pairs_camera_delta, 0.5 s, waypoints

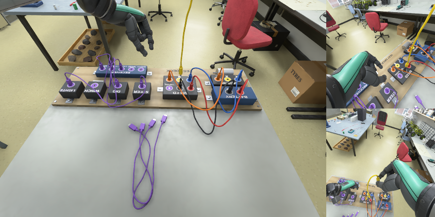R 86 -391 162, -37 52 77, 20 -76 62, 0, tips 14 36 125, 16 57 126, 7 45 64, -10 43 57, -22 42 51. L -48 -183 445, 38 71 59, -43 70 -57, 12, tips 15 -27 124, 15 -66 126, 7 -44 74, -10 -40 66, -21 -39 59. Base. Head 0 40. Camera 397, 0 -64 -77

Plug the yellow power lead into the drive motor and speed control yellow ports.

R: position x=+0 y=+0 z=+0 grip=-1 thumb thumb_x=+3 thumb_y=+10 thumb_z=-3 index index_x=+1 index_y=-10 index_z=-3 middle middle_x=+0 middle_y=-1 middle_z=+0 ring ring_x=+0 ring_y=+0 ring_z=-1 little little_x=+0 little_y=+0 little_z=+0 | L: position x=+0 y=+0 z=+0 grip=+1 thumb thumb_x=+0 thumb_y=+0 thumb_z=+0 index index_x=+0 index_y=+0 index_z=+0 middle middle_x=+0 middle_y=+0 middle_z=+0 ring ring_x=+0 ring_y=+0 ring_z=-1 little little_x=+0 little_y=+0 little_z=+0 | head pan=+0.2 tilt=-0.1
